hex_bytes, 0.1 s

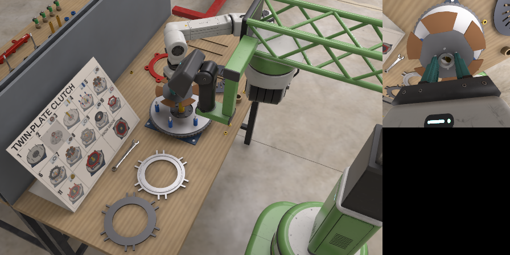R -54 1084 1057, 0 100 1, 82 0 57, 40. Base. Camera 1250, 0 79 62, 100 0 0

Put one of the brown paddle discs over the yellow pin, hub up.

7E580B836800800800FF3800800800
